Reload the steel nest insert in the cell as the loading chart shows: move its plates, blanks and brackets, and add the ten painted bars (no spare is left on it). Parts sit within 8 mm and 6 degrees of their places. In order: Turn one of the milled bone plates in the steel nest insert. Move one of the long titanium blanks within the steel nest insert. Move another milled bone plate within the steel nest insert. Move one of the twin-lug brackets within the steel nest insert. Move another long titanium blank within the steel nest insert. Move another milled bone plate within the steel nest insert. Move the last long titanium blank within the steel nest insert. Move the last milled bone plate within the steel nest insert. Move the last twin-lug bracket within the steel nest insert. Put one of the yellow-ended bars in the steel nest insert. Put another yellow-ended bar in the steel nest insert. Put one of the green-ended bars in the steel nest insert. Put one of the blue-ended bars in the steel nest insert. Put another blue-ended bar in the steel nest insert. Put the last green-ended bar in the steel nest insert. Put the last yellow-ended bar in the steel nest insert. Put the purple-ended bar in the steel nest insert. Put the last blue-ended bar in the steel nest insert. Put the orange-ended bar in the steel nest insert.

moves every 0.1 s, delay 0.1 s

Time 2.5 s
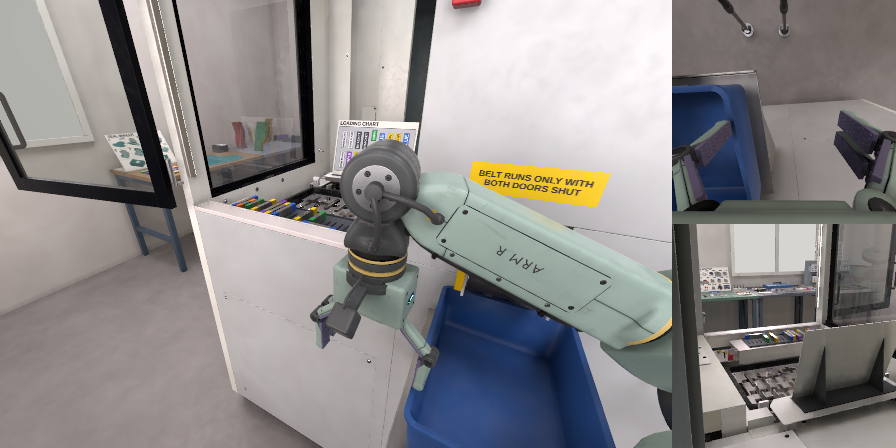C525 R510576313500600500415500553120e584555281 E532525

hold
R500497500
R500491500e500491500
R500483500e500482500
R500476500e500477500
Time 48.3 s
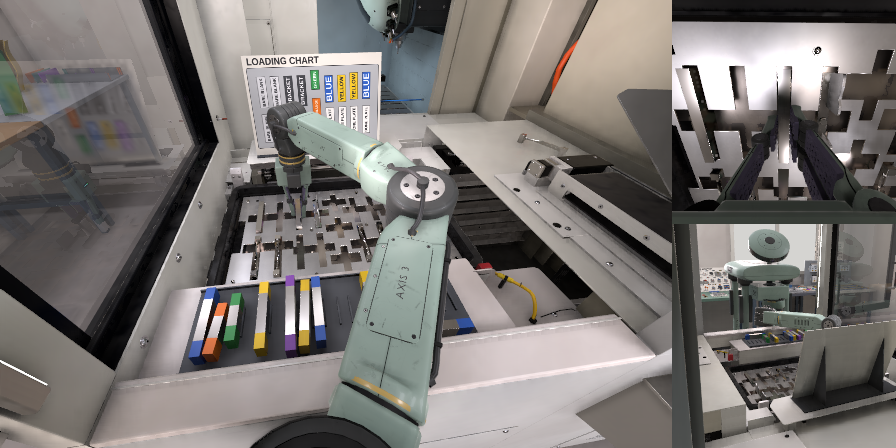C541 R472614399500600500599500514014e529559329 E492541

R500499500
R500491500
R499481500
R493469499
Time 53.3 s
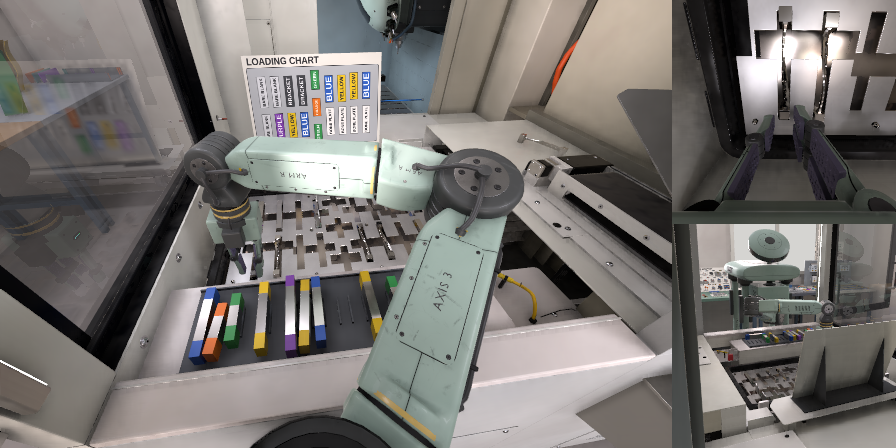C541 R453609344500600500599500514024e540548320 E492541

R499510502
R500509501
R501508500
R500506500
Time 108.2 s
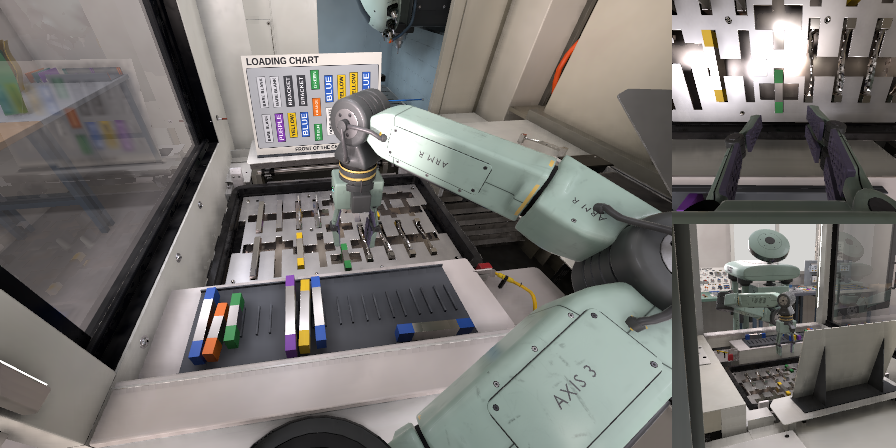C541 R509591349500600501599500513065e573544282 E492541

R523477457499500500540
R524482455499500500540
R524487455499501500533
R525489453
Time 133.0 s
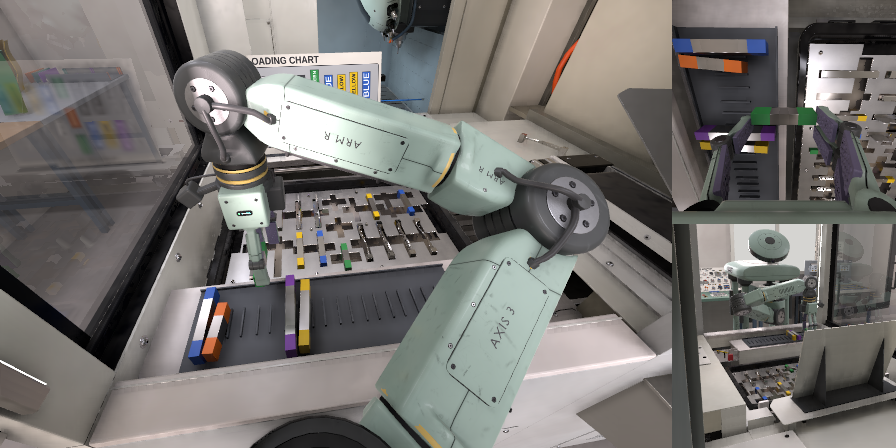C541 R471580330500600499486501599077e555546308 E492541

R517510552e501504501
R517512552
R518513552
R517514551
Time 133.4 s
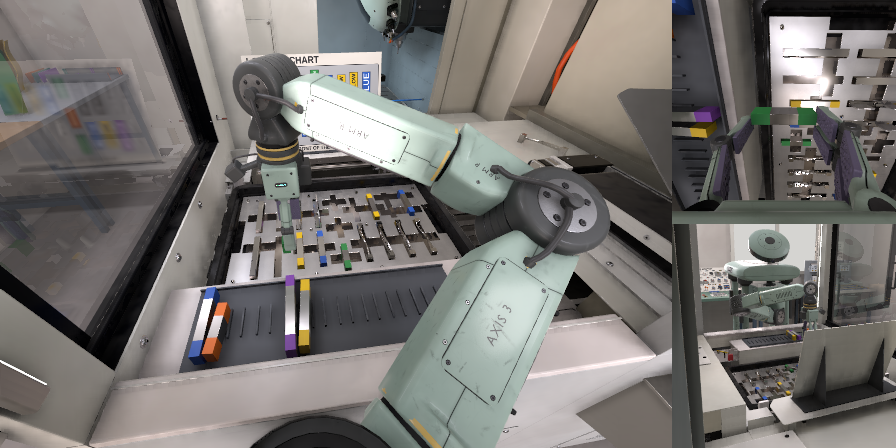C541 R478585352500600499486501599077e554550310 E492541

R516514550e492497506
R517515551e490494506
R517514551
R516516550
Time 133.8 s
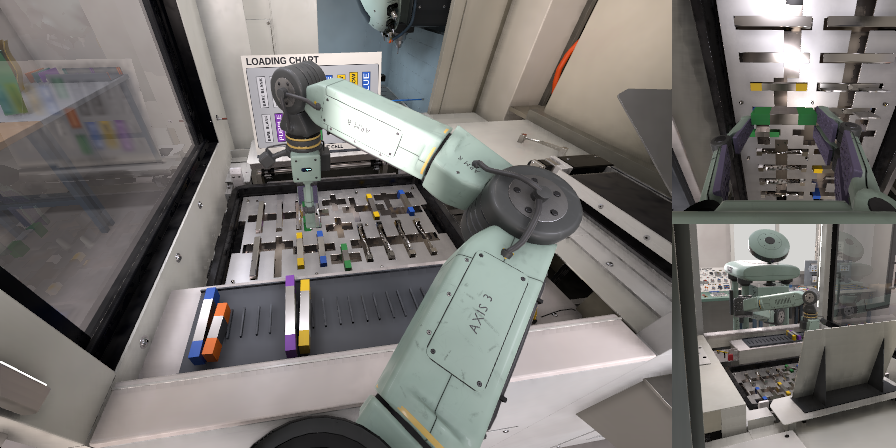C541 R486591373500600499486501599077e550550315 E492541

R516516550
R515516547
R514516543
R511513535
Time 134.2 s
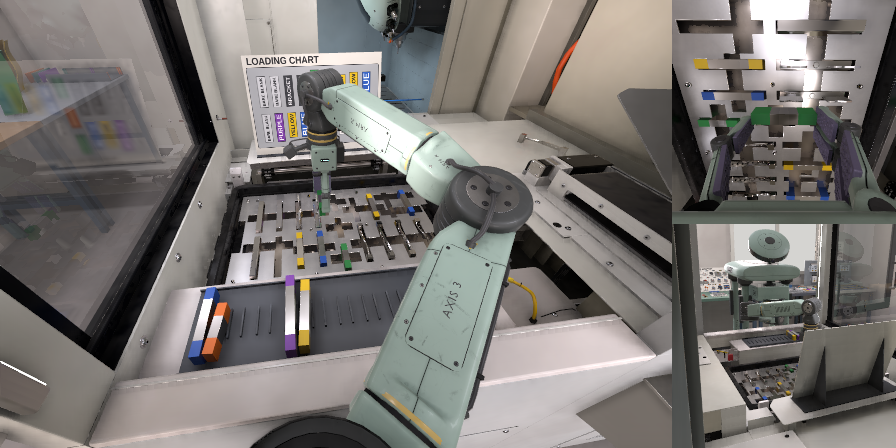C541 R492598393500600499486501599077e542555322 E492541

R507509524
R503504512
R501501504
R500500501
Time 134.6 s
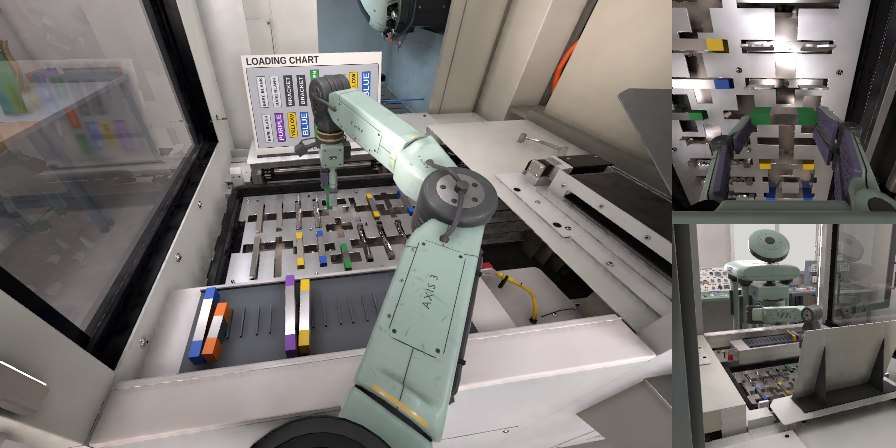C541 R495601402500600500486500599077e538556324 E492541

hold
hold
Re499490498
Re498482496
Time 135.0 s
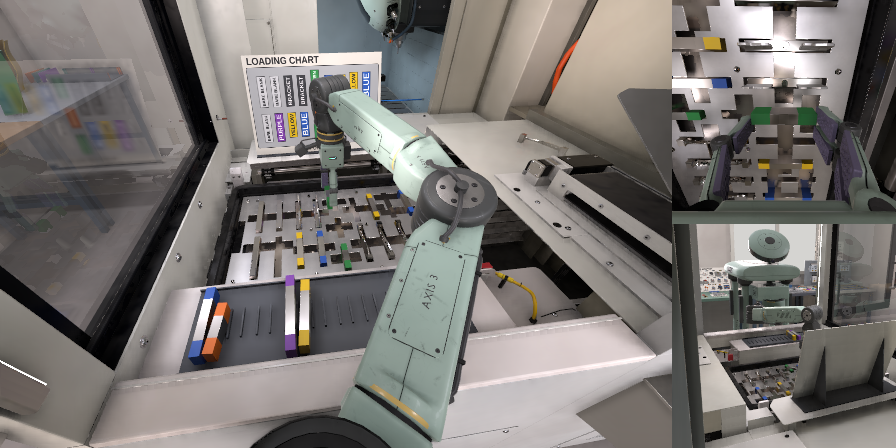C541 R495601402500600500486500599077e538555324 E492541

Re496477495
R500499500e495477494
Re496483495
hold
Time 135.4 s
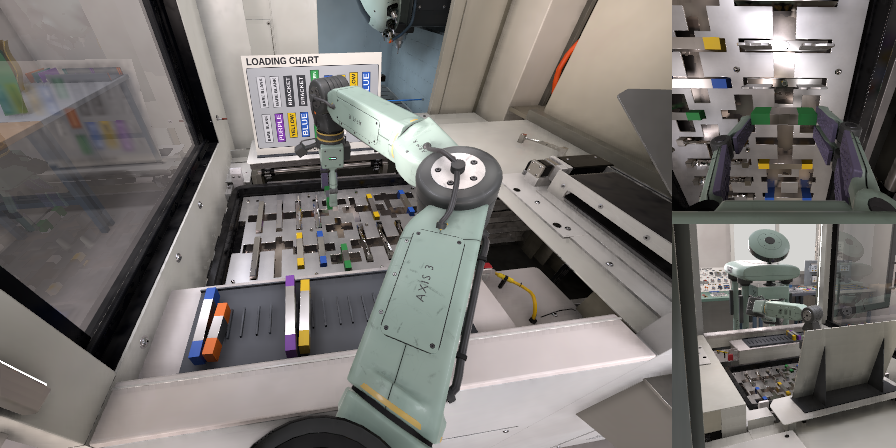C541 R495601402500600500486500599077e536547322 E492541

hold
hold
R502503507
R505507514
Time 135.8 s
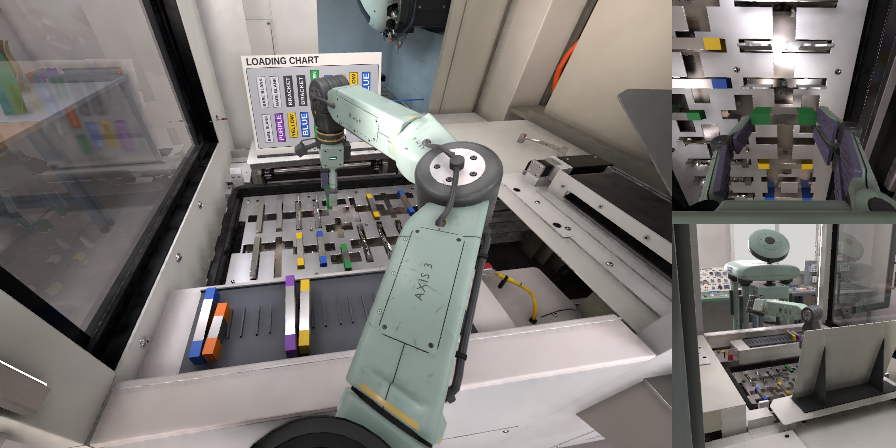C541 R496601403500600500486500599077e536547322 E492541

R507512521
R508515525
R506516520
R504515513
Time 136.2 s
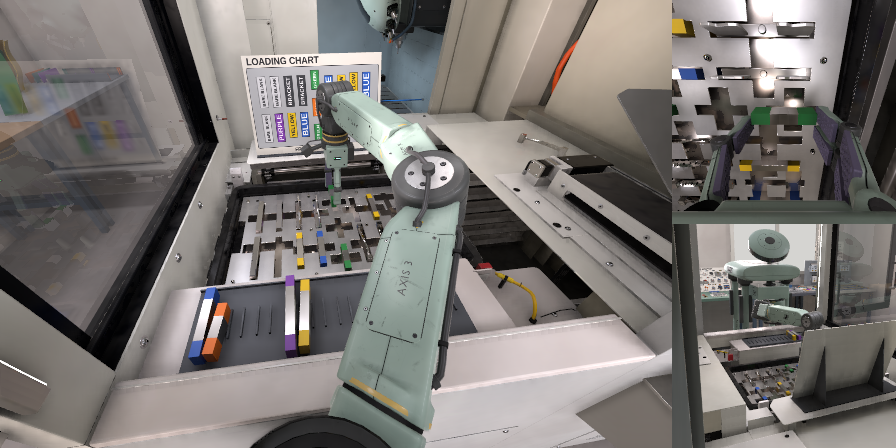C541 R499608412500600499486501599077e529553327 E492541

R502508506
R501502502
hold
hold
hold
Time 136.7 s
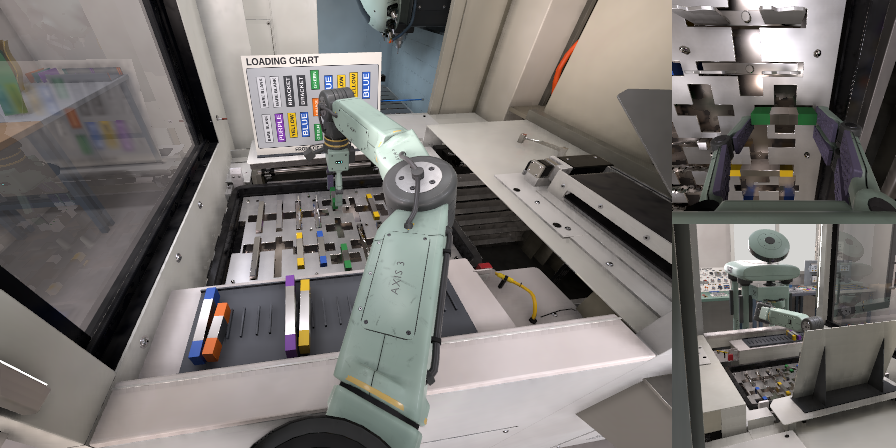C541 R499610413500600500486500599077e528554328 E492541

R500501500
R500503500
R500505500
R501506500
R501505500
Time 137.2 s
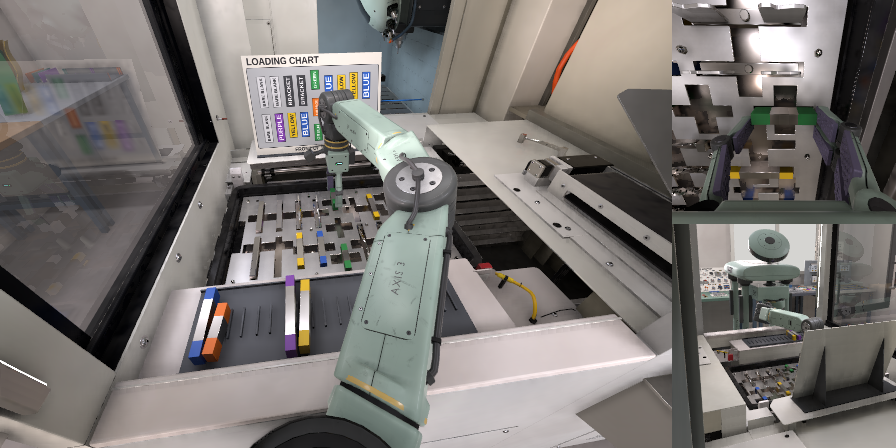C541 R499611413500600500486500599077e529555328 E492541

R500505500
R500505500
R500505500
R500504500
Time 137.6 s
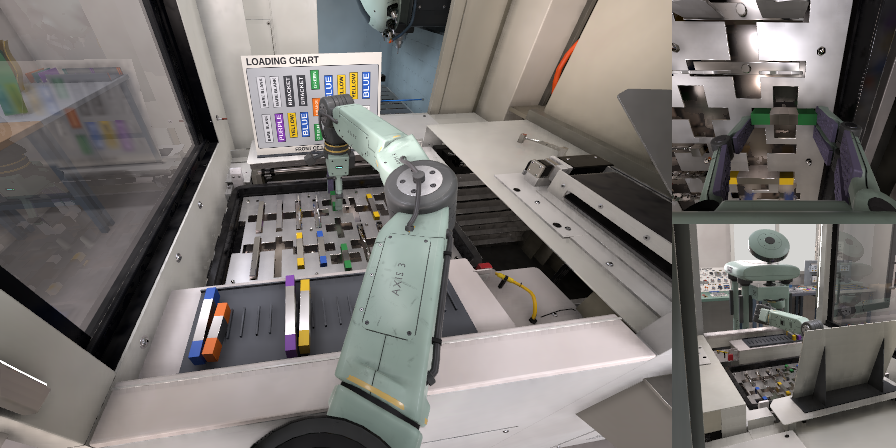C541 R499614413500600500486500599077e529556328 E492541

hold
hold
R500501500500500500516
hold
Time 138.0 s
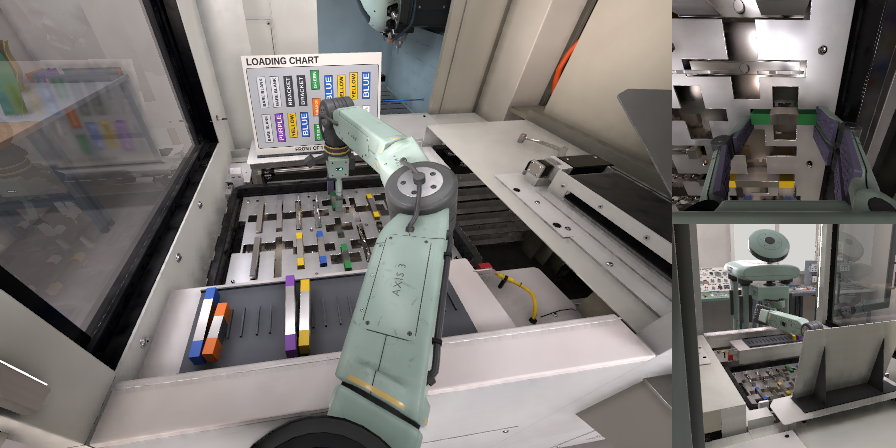C541 R499615414500600500486500599077e529557328 E492541

hold
hold
hold
R499493497
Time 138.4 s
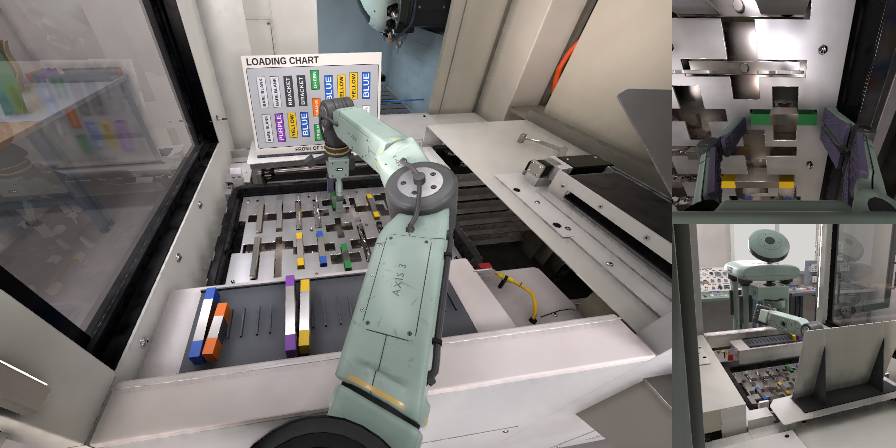C541 R499615414500600500486500599093e529557328 E492541

R498485494
R494476485
R490471474500501500500
R487471464
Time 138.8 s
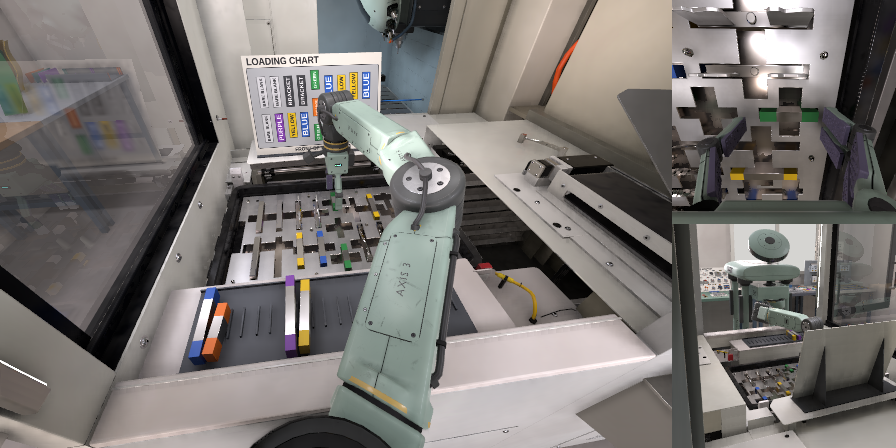C541 R497608409500600500486500599093e534550325 E492541

R485474458
R484477454499501500500e524486480
R484480453e523495483
R483482453499501501500e521500485
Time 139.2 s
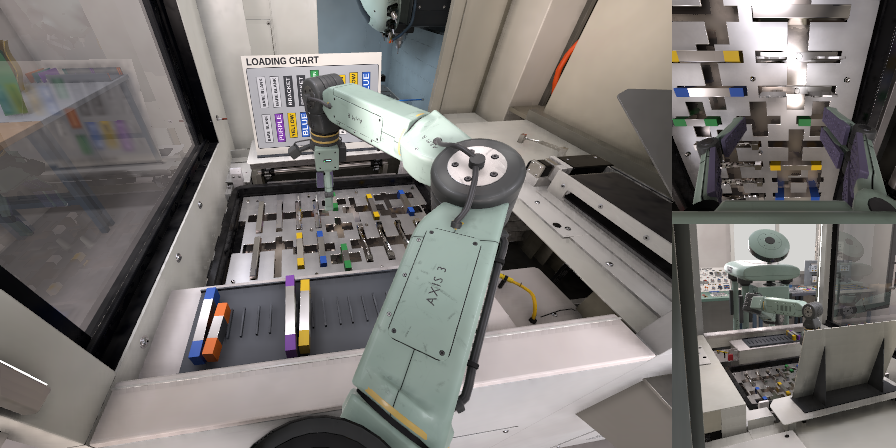C541 R491597391501600501487499599093e544544316 E492541

R483483453e517496485
R483484452499501500500e514492485
R482486451498502500500e513499489
R482487450e511501491
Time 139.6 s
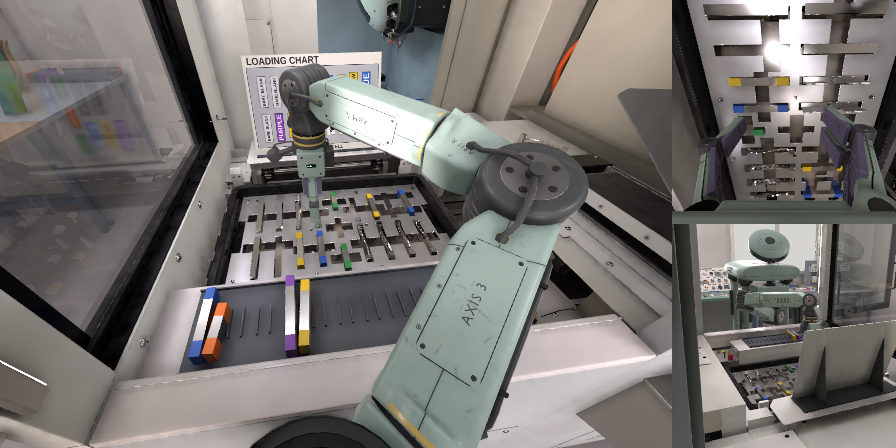C541 R484590371500600502489498599093e551542310 E492541

R482488451e509497490
R483488451499501500500
R481489449
R481491450499501500500e503501498
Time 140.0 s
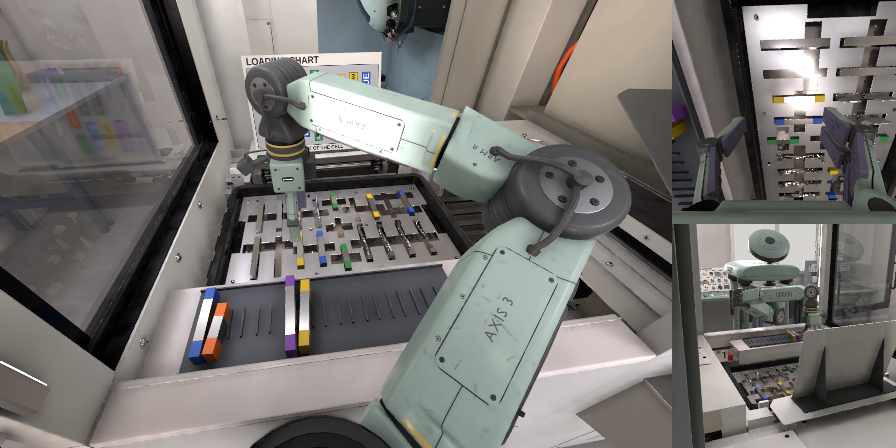C541 R475584347500600501490499600093e554538305 E492541

R482491450e502505502
R482492450499502501500
R482493451
R481495449498501500500e493499506
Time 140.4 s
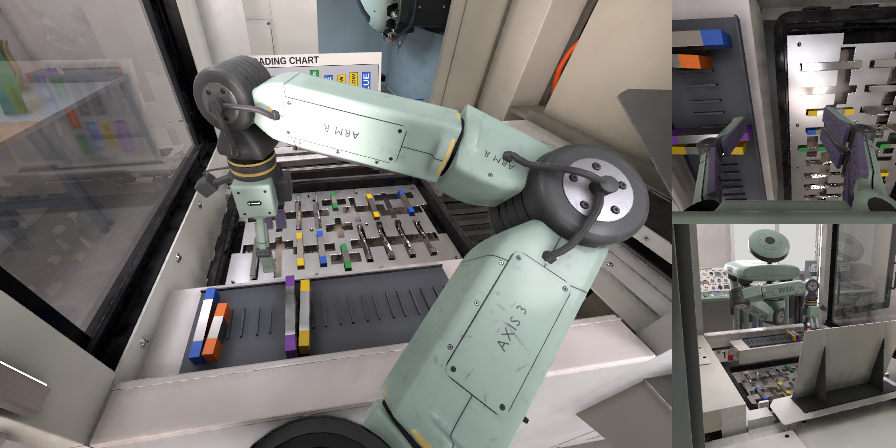C541 R468581326500600502493498600093e554537304 E492541

R481496450498501500500e490502511
R482499452e489496508
R483501454499501500500e486500513
R487506465e487506515
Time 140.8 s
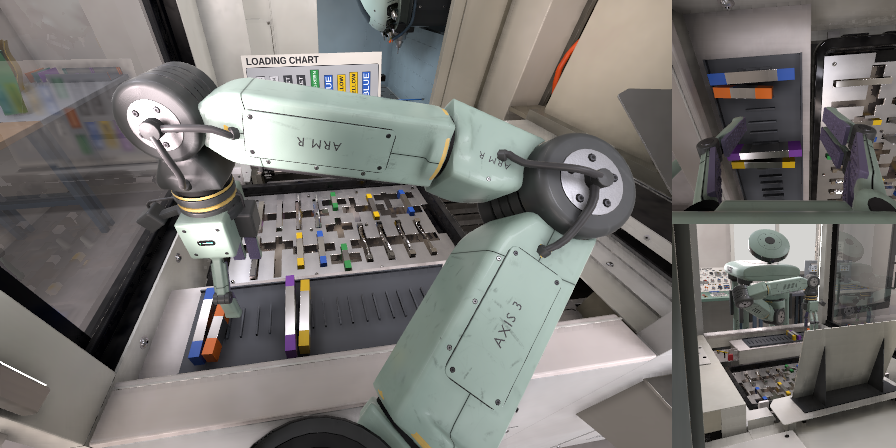C541 R461580308500600501494499600093e549536308 E492541

R492509479e492505510
R496507489
hold
hold
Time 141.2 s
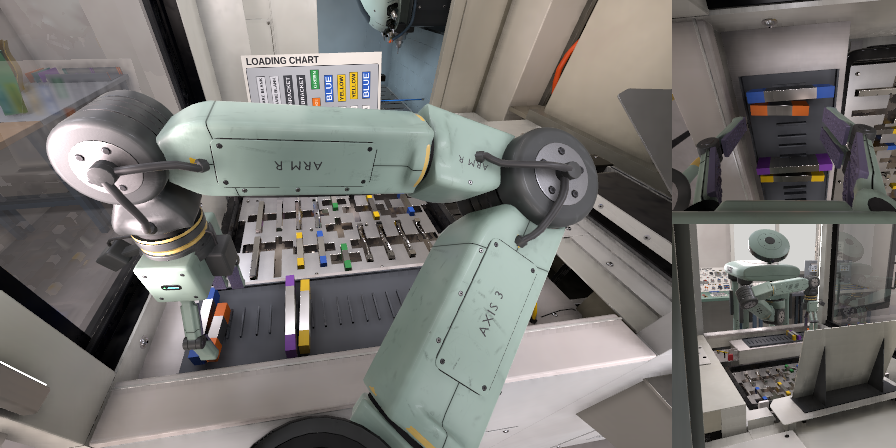C541 R458583300501600501494499600093e546537310 E492541

hold
R503493501500500501527
R509486502
R523485506500500500500
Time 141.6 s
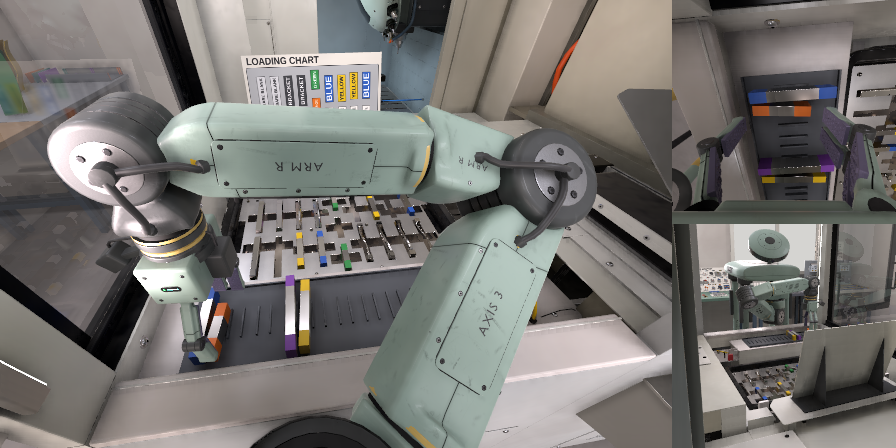C541 R460580300499600500494500600098e548538309 E492541

R536489509
R546495511499499500500e538525477
R549501511e542518463
R547508511500499499500e540508452
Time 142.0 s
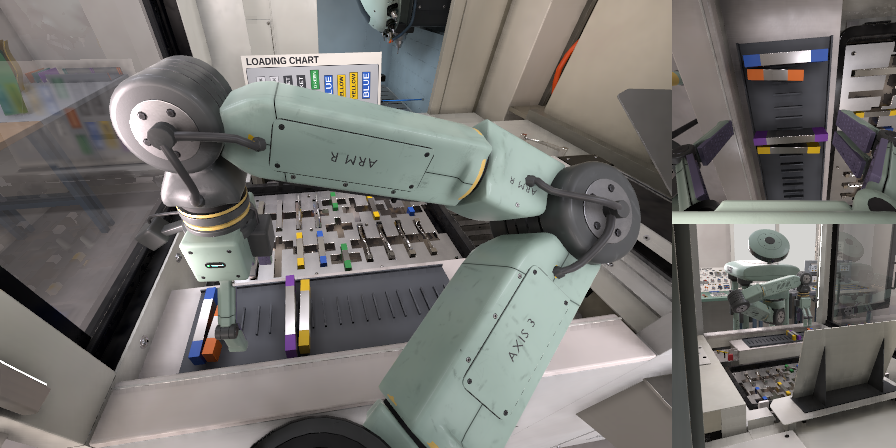C541 R475577304499600500493500600120e564546299 E492541

R539514508e531502452
R524519505500499499500e520498463
R509519502e509498482
R500512501
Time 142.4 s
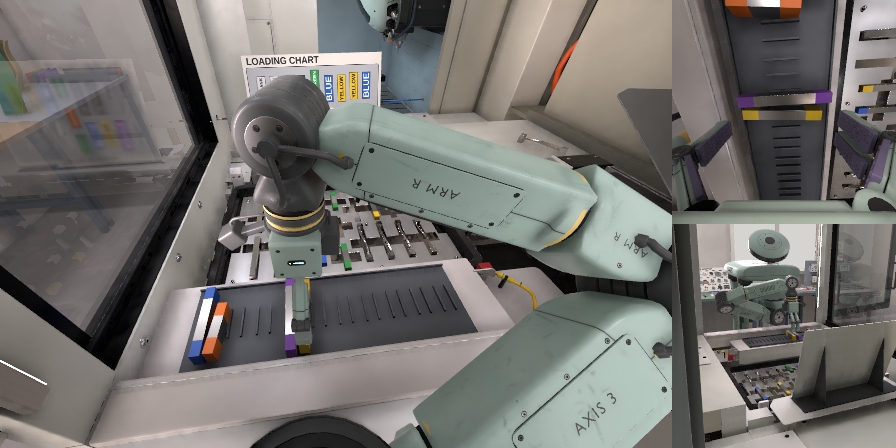C541 R488584307499600500492500600120e573547284 E492541

hold
R500500500
hold
hold
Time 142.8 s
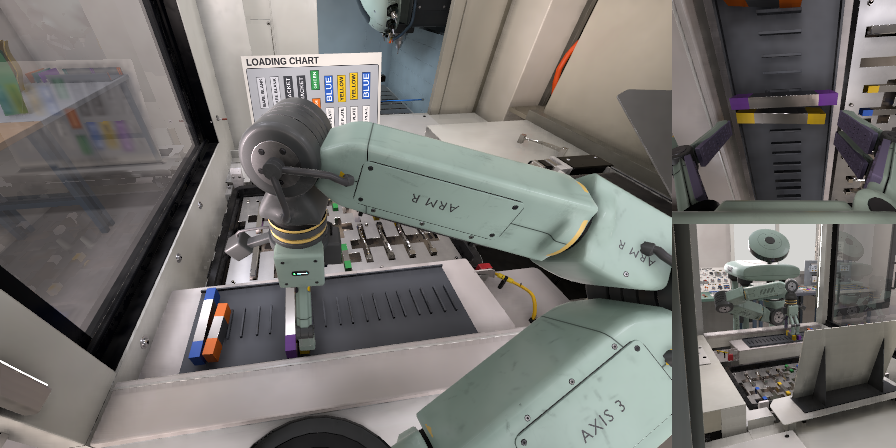C541 R488586307500600500492500600120e573547284 E492541

Re500490490
Re499479481
Re498476479
hold
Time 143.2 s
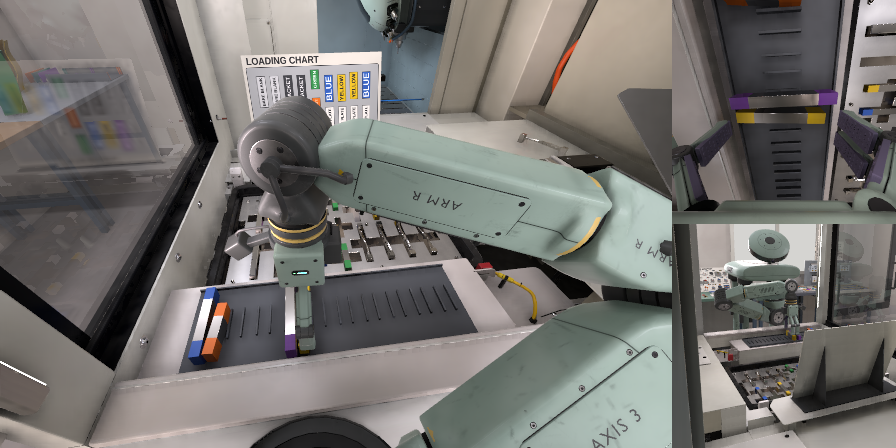C541 R488586307500600500492500600120e572540278 E492541

hold
hold
R500501500
R501503500
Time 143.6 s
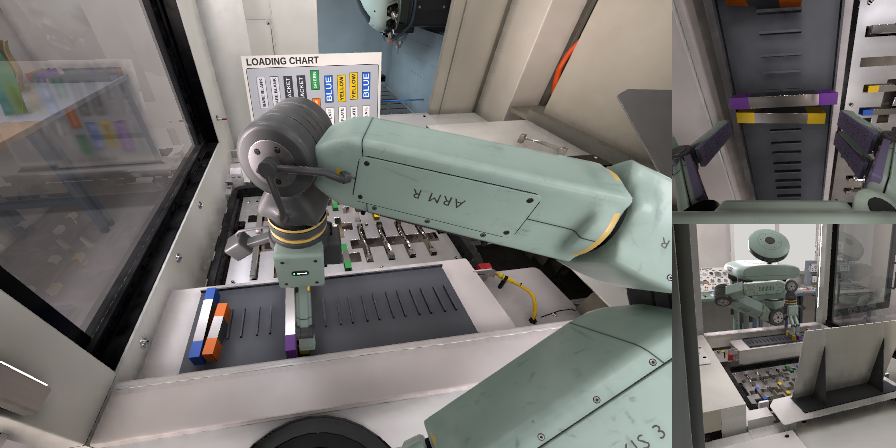C541 R488586307500600500492500600120e573540277 E492541

R501505500
R501506500
R500506499
R500506499
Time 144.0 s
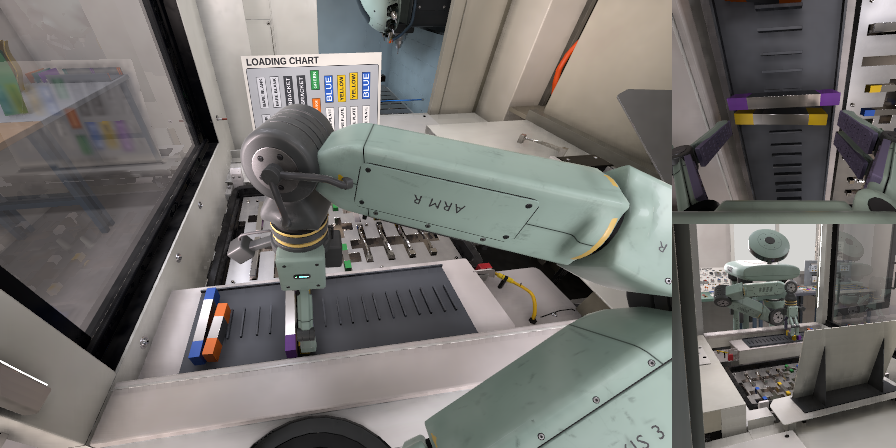C541 R489588307500600500492500600120e573541277 E492541

R500506500
R500505500
hold
hold
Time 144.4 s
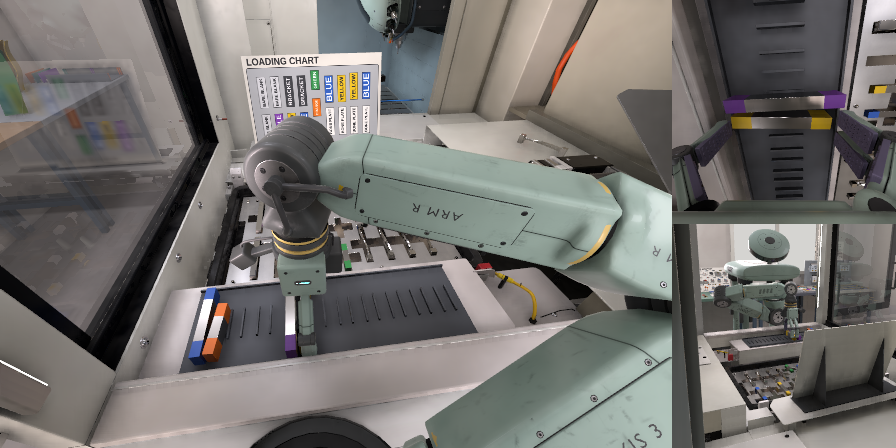C541 R489590307500600500492500600120e573541277 E492541

R500500501500500500460
R500500501500500500460
R500500500500500500460
R500500500500500500460
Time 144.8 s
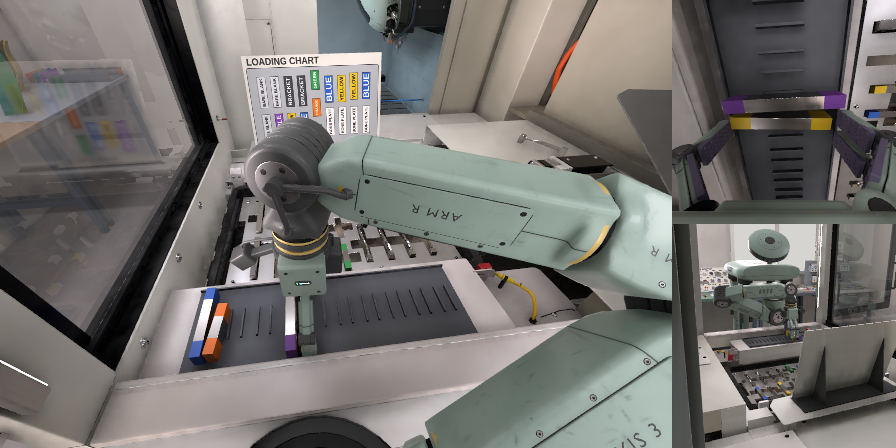C541 R489590307500600500492500600112e573541278 E492541

R500500500501500500490
R500500500501500500490
R500500500500500500490
R500494500
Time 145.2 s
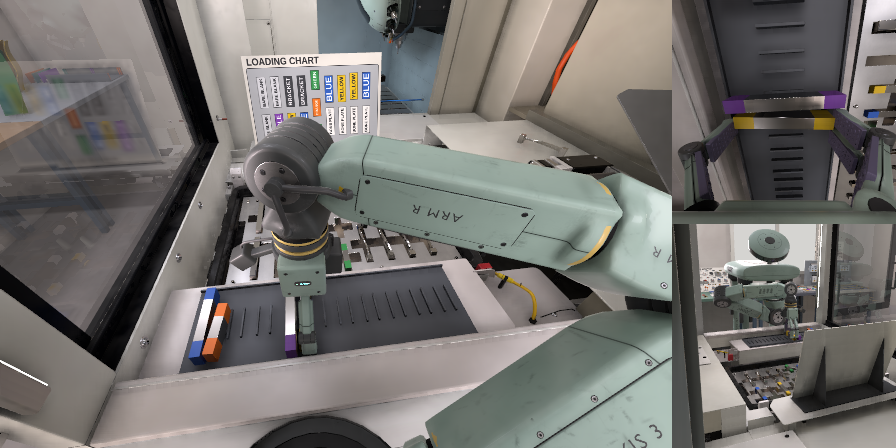C541 R489590307500600500492500600110e573541278 E492541

R500484501e497492496
R506478513
R514479528
R521487542
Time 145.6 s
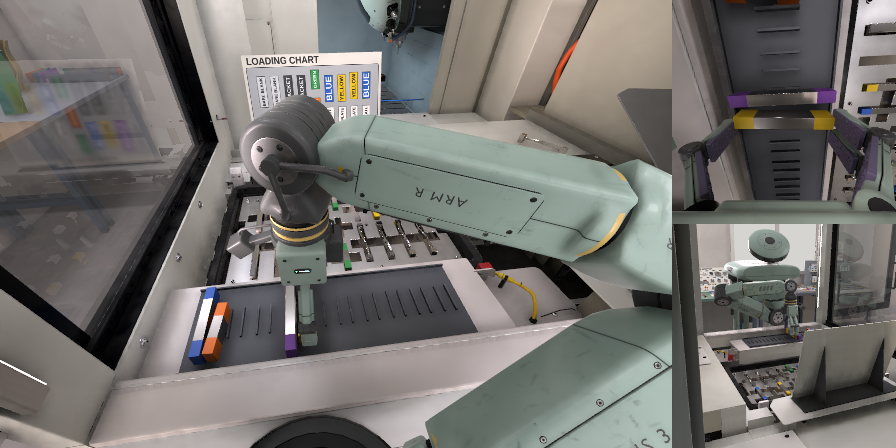C541 R490583311500600500492500600110e573540277 E492541

R524495549500499500500
R525502551
R525506551501499499500
R524508551
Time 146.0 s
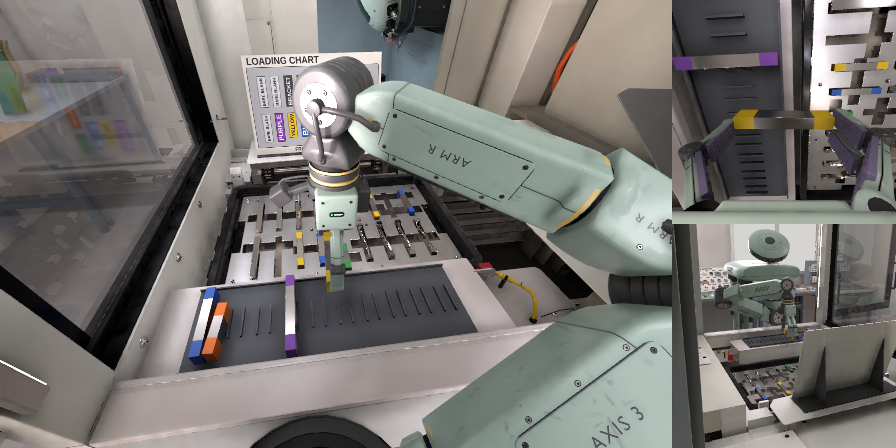C541 R501582334499600499491501600110e572545283 E492541

R525510551
R525511551502499499500
R525512551
R525513551501499500500
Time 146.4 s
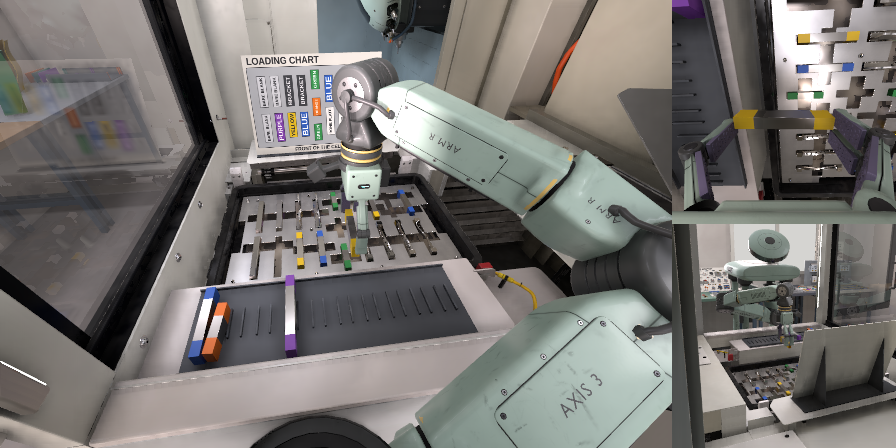C541 R511586352500600499490501599110e570549291 E492541

R524513551501499500500
R524514550
R524515549502499499500
R524517550
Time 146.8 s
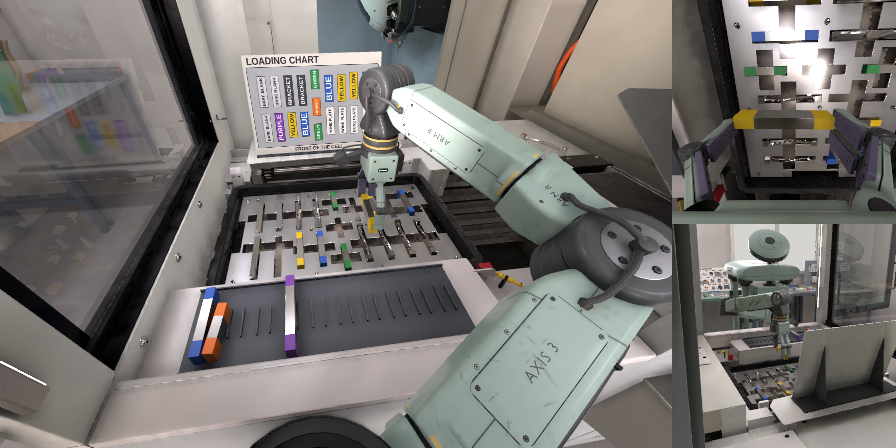C541 R521592374499600499489501599110e565554300 E492541

R524518550501499499500
R524519550
R523520550501499500500
R522522546502499500500
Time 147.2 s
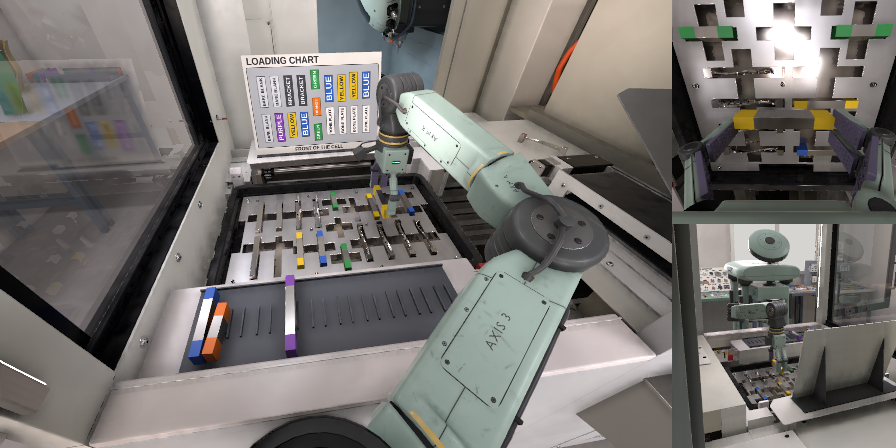C541 R531599394499600498487502599110e555558312 E492541

R520524543502499499500
R515524533
R508521519
R504513508
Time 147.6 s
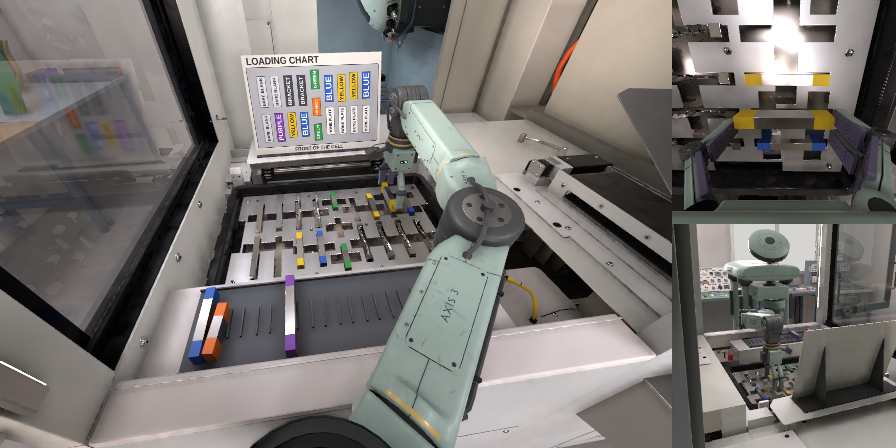C541 R539610410499600499487501599110e545563322 E492541

R501505502
R500501500
hold
hold
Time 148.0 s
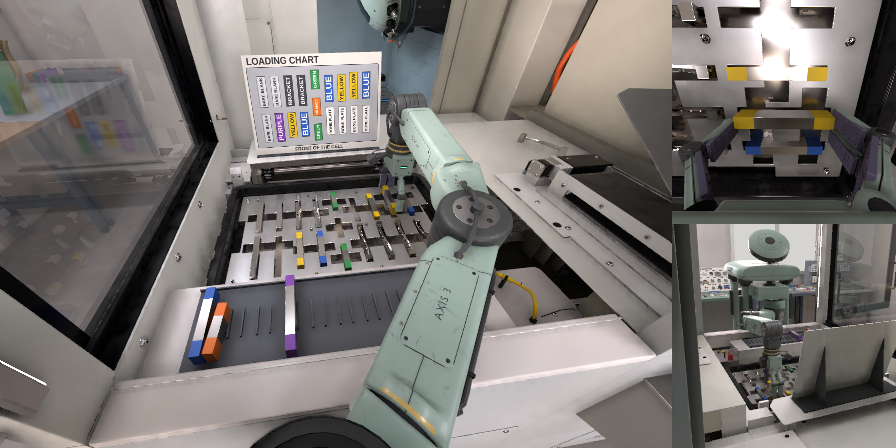C541 R539612411500600500486500599110e545564322 E492541

Re499495501
Re499490499
Re498486499
Re498486498
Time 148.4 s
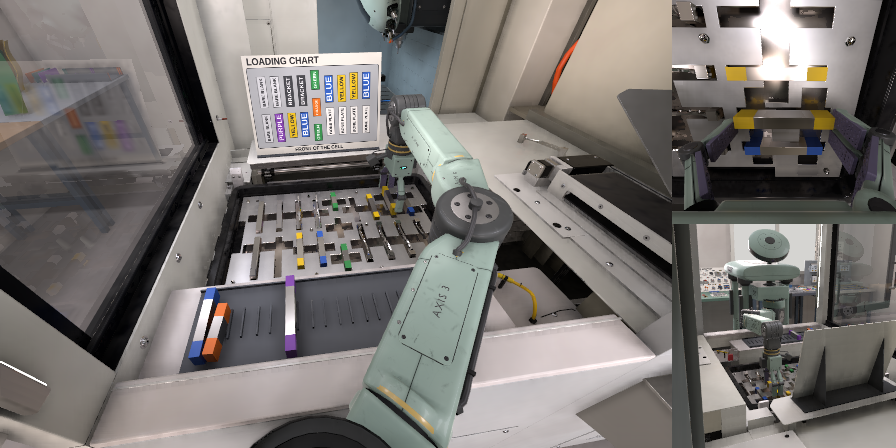C541 R539612411500600500486500599110e545561321 E492541

hold
hold
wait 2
R500501500
R500502499
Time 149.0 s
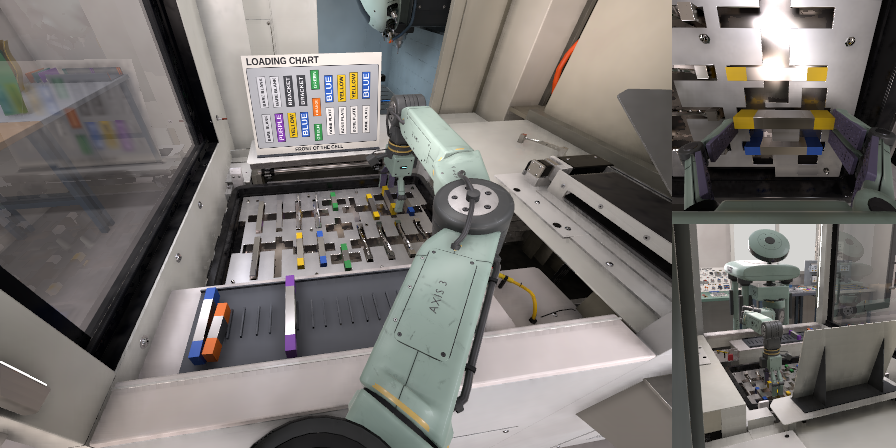C541 R539612411500600500486500599110e545559321 E492541

R500504499
R500505500
R500506500
R500505500500499500500
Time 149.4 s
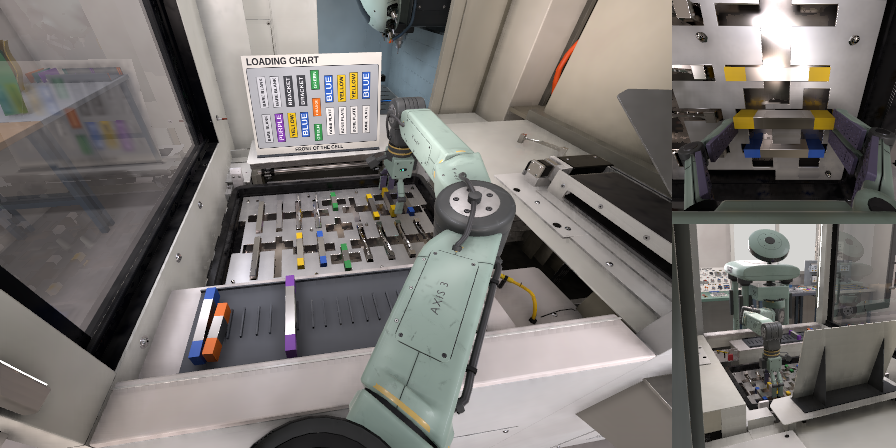C541 R539614411500600500486500599110e545560321 E492541

R500505500
R500505500
R500505500
hold
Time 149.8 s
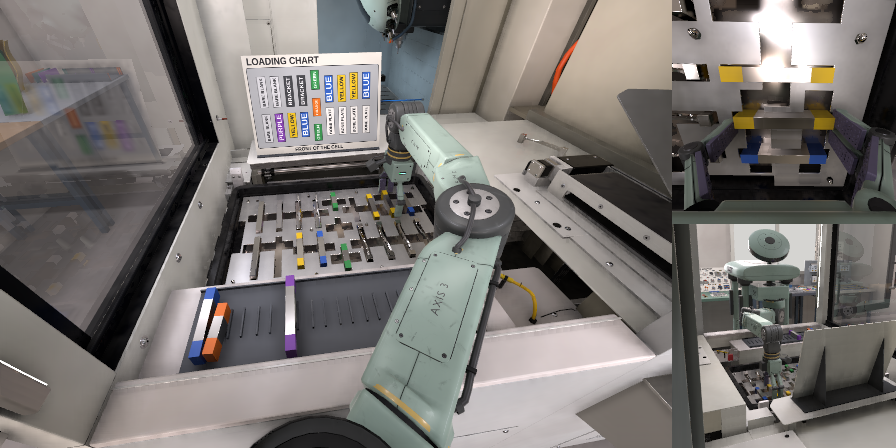C541 R539617411500600500486500599110e546561321 E492541

R500501500
hold
hold
R500501500500500500514
hold
